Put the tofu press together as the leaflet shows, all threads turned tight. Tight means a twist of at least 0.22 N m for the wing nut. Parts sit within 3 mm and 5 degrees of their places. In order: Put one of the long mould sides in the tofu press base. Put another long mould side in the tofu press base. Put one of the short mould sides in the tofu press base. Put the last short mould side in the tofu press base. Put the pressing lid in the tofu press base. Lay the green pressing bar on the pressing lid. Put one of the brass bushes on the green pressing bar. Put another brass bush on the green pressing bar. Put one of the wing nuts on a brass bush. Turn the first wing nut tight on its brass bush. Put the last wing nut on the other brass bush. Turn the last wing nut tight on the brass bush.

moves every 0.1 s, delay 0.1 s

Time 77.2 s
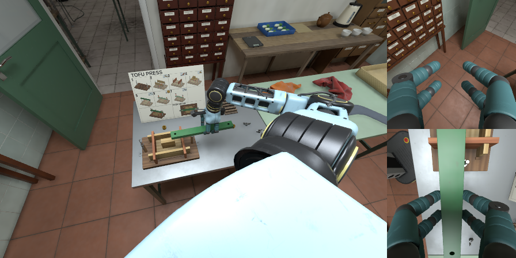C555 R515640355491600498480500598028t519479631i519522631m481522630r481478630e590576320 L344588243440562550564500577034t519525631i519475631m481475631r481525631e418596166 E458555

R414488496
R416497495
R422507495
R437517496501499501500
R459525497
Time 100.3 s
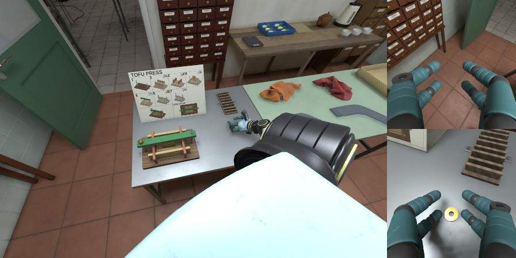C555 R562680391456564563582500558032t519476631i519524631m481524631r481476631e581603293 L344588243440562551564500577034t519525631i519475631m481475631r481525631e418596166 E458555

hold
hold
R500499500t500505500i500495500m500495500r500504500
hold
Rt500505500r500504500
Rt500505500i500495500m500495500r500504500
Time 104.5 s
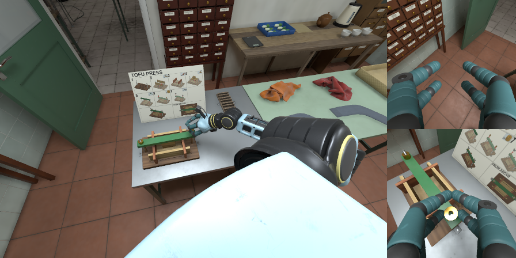C555 R497643359431564532542500591000t519494631i519507631m481517631r481481631e594591294 L344588243440562551564500577034t519525631i519475631m481475631r481525631e418596166 E458555

hold
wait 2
R501501501
R502503501
R502505501
R501506500i500497498e501498504
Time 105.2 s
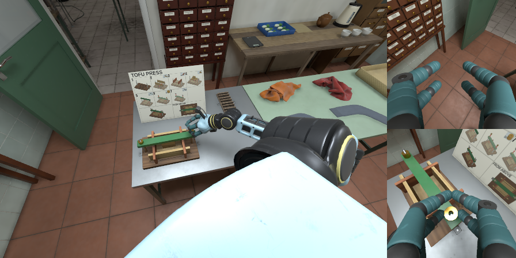C555 R497643360431565532542500591000t519494631i519507631m481517631r481481631e593591295 L344588243440562551564500577034t519525631i519475631m481475631r481525631e418596166 E458555

R501506500e500499503
R501507499
R501507499
R501507499t500502499
R501507499
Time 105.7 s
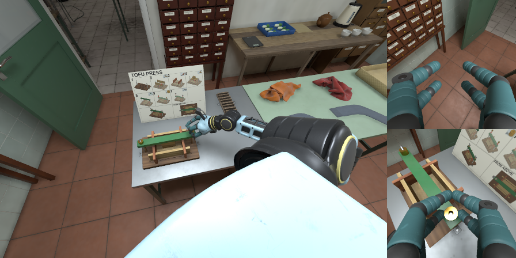C555 R498646360431565532542500591000t519495631i519508630m481517631r481481631e593591296 L344588243440562551564500577034t519525631i519475631m481475631r481525631e418596166 E458555

R501507499
R501507499
R501507499
R501507500
R501507500
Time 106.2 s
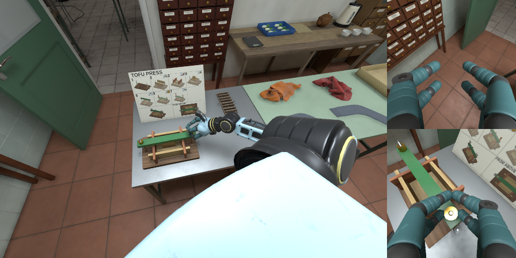C555 R498649360431565532542500591000t519495631i519508630m481517631r481481631e593591296 L344588243440562551564500577034t519525631i519475631m481475631r481525631e418596166 E458555

R501508500
R501506499
R501504499
hold
hold
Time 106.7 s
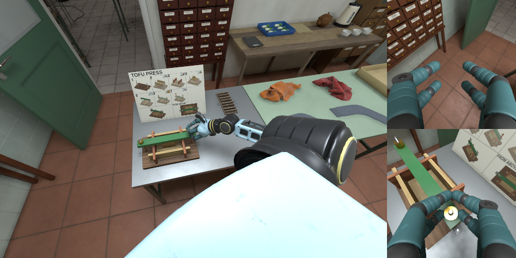C555 R498652360431564532542500591000t519495631i519508630m481517631r481481631e592592296 L344588243440562551564500577034t519525631i519475631m481475631r481525631e418596166 E458555

hold
R500500500t500501499
Rt500497500i500501500m500498499r500502499
R500499500t500488501i500510501m500503500r500498500
R501498500t500482501i500517501m500506500r500496500
R501492500t500484500m500506500r500496500
R501486500
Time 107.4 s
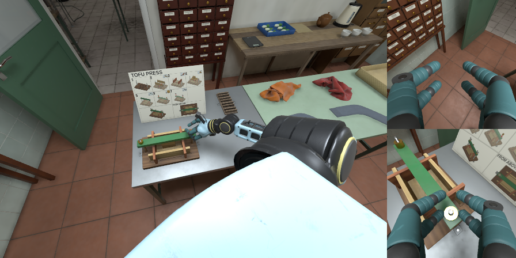C555 R498652360431565532542500591021t519481632i519518631m481521631r481479631e592592296 L344588243440562551564500577034t519525631i519475631m481475631r481525631e418596166 E458555

R501480499m500502500
R500478499t500499500
R500483499t500501500
Ri500499500
R501496499
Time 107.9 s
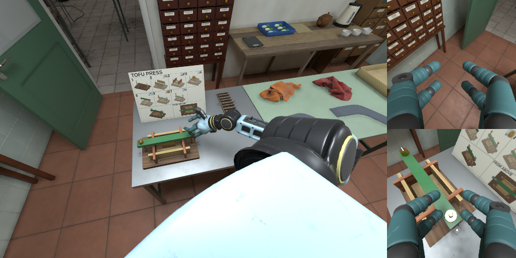C555 R498645360431565532542500591033t519476631i519525631m481523631r481477631e593591296 L344588243440562551564500577034t519525631i519475631m481475631r481525631e418596166 E458555

hold
hold
hold
B498497505
B493490518
B486480536
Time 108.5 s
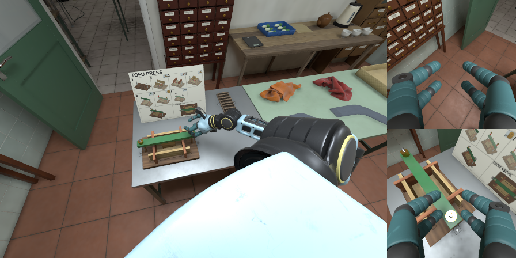C555 R498644360431565532542500591032t519476631i519524631m481523631r481477631e594590296 L344588243440562551564500577034t519525631i519475631m481475631r481525631e418596166 E458555

B480471551
B477466560
B477466560
B480471553
B486479538
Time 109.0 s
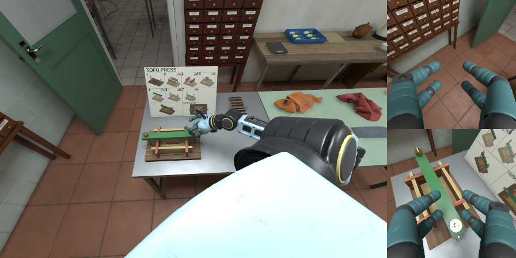C555 R498644360431564532542500591031t519476631i519524631m481523631r481477631e593590296 L344588243439561551564500577034t519525631i519475631m481475631r481525631e417596166 E458555

B493489520
hold
hold
hold
hold
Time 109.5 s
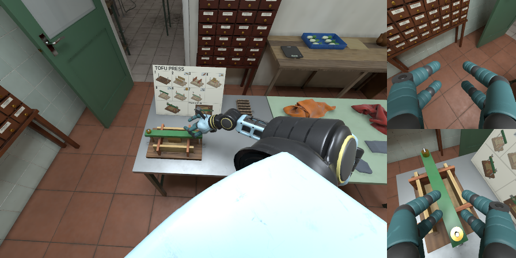C555 R497644360431565532542500591031t519476631i519524631m481523631r481477631e593590295 L343588243440562551564500577034t519525631i519475631m481475631r481525631e418596166 E458555

hold
hold
hold
hold
R511494500t500502500i500497500m500498500r500502500
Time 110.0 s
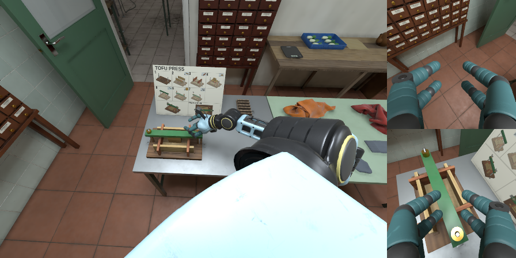C555 R497644360431564532542500591031t519476631i519524631m481523631r481477631e593590295 L343588243440562551564500577034t519525631i519475631m481475631r481525631e417596166 E458555

R526489502500500499500t500505500i500494500m500495500r500504500
R547484504498499496500t500505500r500504500
R564482507497499493500t500505500i500494500m500495500r500504500e522472479
R578485509496498490500t500504500m500496500r500504500e513488465
R586489510495498487500t500501500i500497499m500498500r500501500e502507459
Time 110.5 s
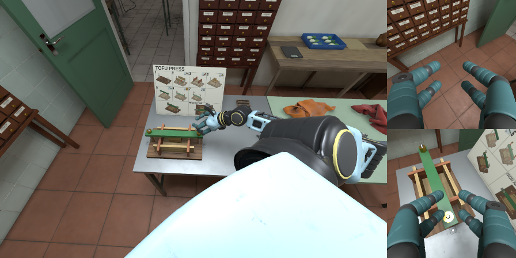C555 R510640361433567531542500591021t519481631i519518631m481519631r481481631e600582293 L344588243440562551564500577034t519525631i519475631m481475631r481525631e418596166 E458555

R590497509493497483500t500505498i500492497m500493498r500507498e494517465
R591504508492497481500t500502499i500496499m500497499r500502499e490520478
R591511508491497479500t500505498i500492497m500492497r500508497e494510494
R591517509490497477500t500508498i500489496m500488496r500511496e496505506
R590523509490497475500t500499500i500501500m500499500r500500501e501497516
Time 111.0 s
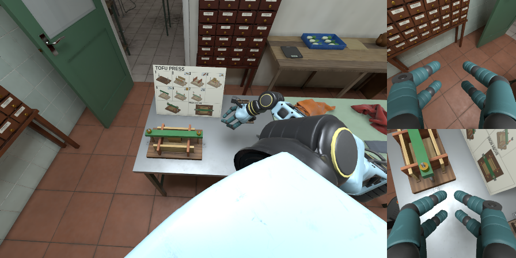C555 R545639365448583522538499592009t519486630i519511630m481513630r481486629e599586281 L344588243440562551564500577034t519525631i519475631m481475631r481525631e418596166 E458555

R588528509490497474500t500496502i500508503m500506503r500495503
R585534509490497474500
R581540508490497474500m500506502
R574547508491497475500
R565552507493497477500
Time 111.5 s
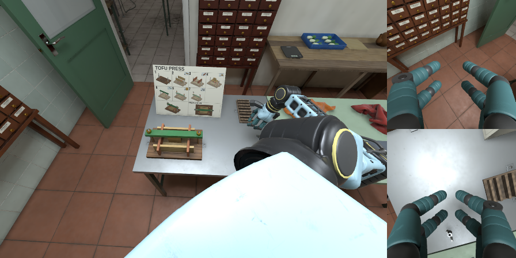C555 R579652368477597508534500594013t519485631i519514631m481514631r481485631e600583289 L344588243440562551564500577034t519525631i519475631m481475631r481525631e418596166 E458555

R549550505495497482500
R532543502497498488500
R517528500499499493500
R507515499
hold
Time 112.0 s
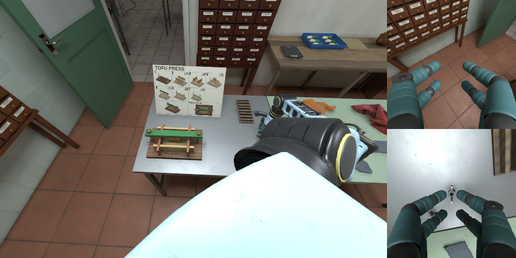C555 R598670370498600500531501595014t519485631i519515631m481516631r481485631e596584300 L344588243440562551564500577034t519525631i519475631m481475631r481525631e418596165 E458555

hold
R501500499500500499500
hold
R500505499
R500515498
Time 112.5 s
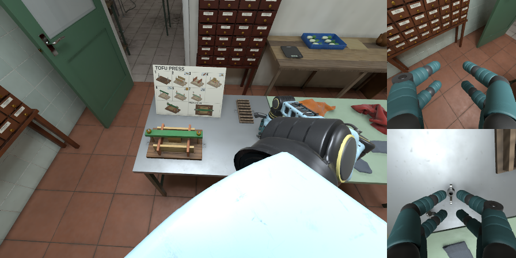C555 R599671370500600500530500595014t519485631i519515631m481516631r481485631e596584301 L344588243440562551564500577034t519525631i519475631m481475631r481525631e418596166 E458555

R500524498500501500500
R500529499
R500526499
hold
hold
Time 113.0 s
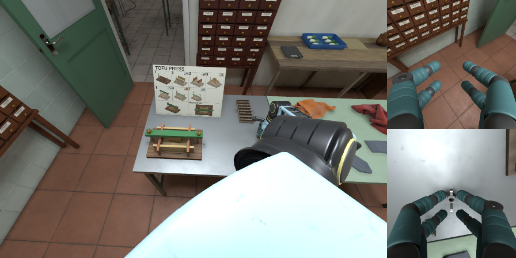C555 R599679370500600500531500595014t519485631i519515631m481516631r481485631e592588303 L344588243440562551564500577034t519525631i519475631m481475631r481525631e418596166 E458555

R500502499
hold
hold
Rt500505500i500495500m500495500r500505500
hold
Rt500505500i500495500m500495500r500505500
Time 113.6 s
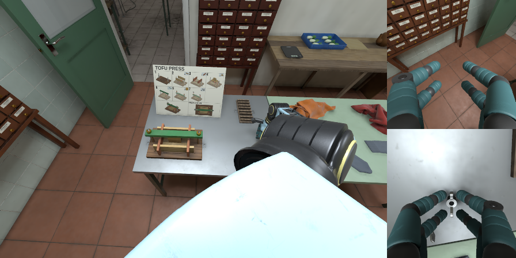C555 R599682370500600500531500595013t519486631i519515631m481515631r481485631e591589304 L344588243440562551564500577034t519525631i519475631m481475631r481525631e418596166 E458555

Rt500505500i500495500m500495500r500505500
Rt500505500i500495500m500495500r500505500
Rt500501500i500497500m500495500r500505500
Rt500502499i500495498m500495498r500505498
Rt500506496i500488494m500490494r500510494
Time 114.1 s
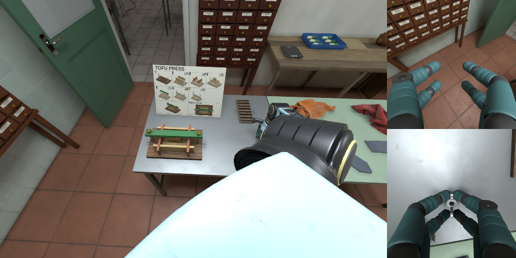C555 R599682370500600500531500595002t519492632i519510632m481509632r481491632e591589304 L344588243440562551564500577034t519525631i519475631m481475631r481525631e418596166 E458555

Rt500511494i500483491m500484491r500516491
hold
R500497499t500510496
R498487499500499500500
R493475499500497500500
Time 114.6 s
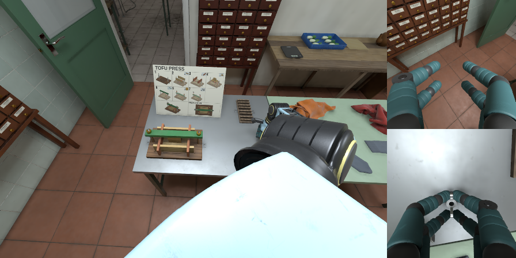C555 R599682370500600500531500595000t519492630i519508631m481508631r481492631e591589303 L344588243440562551564500577034t519525631i519475631m481475631r481525631e418596166 E458555

R477461498500491500500
R459452496500485500500e520477488
R440450495500478500500
R427452494499474500500
R419457494499471500500
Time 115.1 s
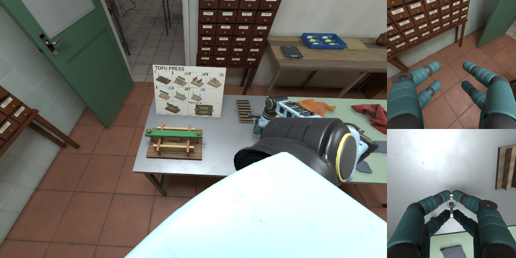C555 R588668369501600501518499598000t519492630i519508631m481508631r481492631e597583299 L343588243440562551564500577034t519525631i519475631m481475631r481525631e417596166 E458555

R415461493499469501500
R413465493499468501500
R412467493499467501500e489485539
R411470493499467501500e483481548
R410472493499467501500e476479554
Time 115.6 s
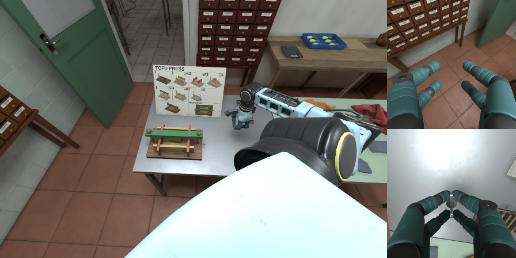C555 R555652367501600500476500597000t519492630i519508631m481508631r481492631e597577307 L344588243440562550564500577034t519525631i519475631m481475631r481525631e418596166 E458555

R412474493499467501500e467491550
R414475494500467501500e457513540
R413476495500467501500
R410478495500466501500
R407479495500466501500
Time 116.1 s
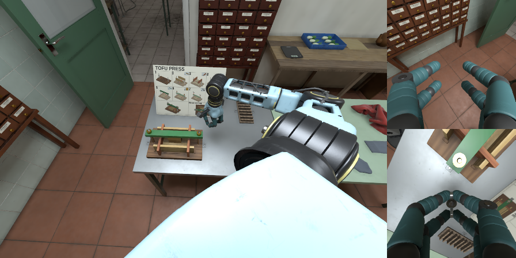C555 R520643365501600500436501577000t519492630i519508631m481508631r481492631e584578325 L344588243440562550564500577034t519525631i519475631m481475631r481525631e418596165 E458555

R406481494500465501500
R406483494501466501500
R407486493501466501500
R407490493501466501500
R408495493501466501500
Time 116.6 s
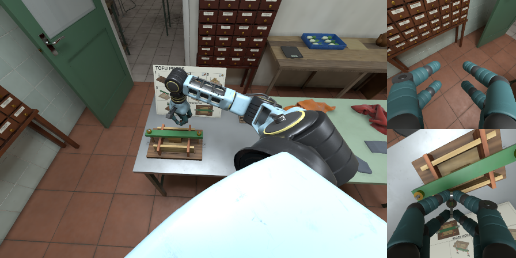C555 R483636363501600499408501539000t519492630i519508631m481508631r481492631e553590333 L344588243440562550564500577034t519525631i519475631m481475631r481525631e418596165 E458555

R413504494501467501500
R421514494501470501500
R442523496501478501500
R464528497501486501500
R484522499
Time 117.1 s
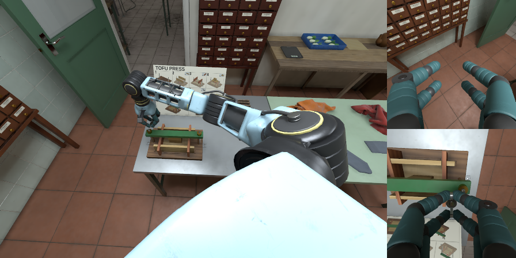C555 R451638361501600499400501500000t519492630i519508631m481508631r481492631e520586333 L344589243440562550564500577034t519525631i519475631m481475631r481525631e419596165 E458555

hold
R501506500
R502503500500500501500
hold
R501500500
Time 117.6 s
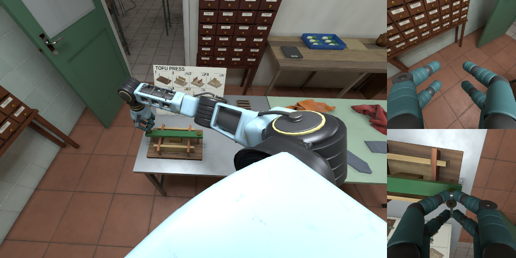C555 R445644361501600500400501491000t519492630i519508631m481508631r481492631e515586331 L344588243440562551564500577034t519525631i519475631m481475631r481525631e419596165 E458555

hold
R501500500
R501501500500500501500
R501503500
R501505499
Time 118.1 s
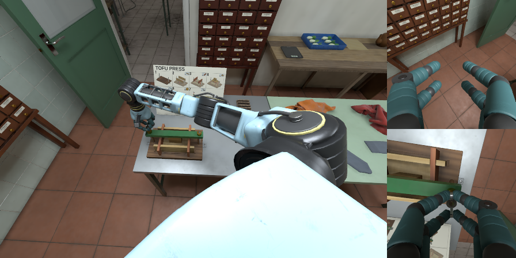C555 R444645361500600500400500491000t519492630i519508631m481508631r481492631e515586331 L344588243440562551564500577034t519525631i519475631m481475631r481525631e419596165 E458555

R502507499
R502507499
R502507500
R501507500
hold
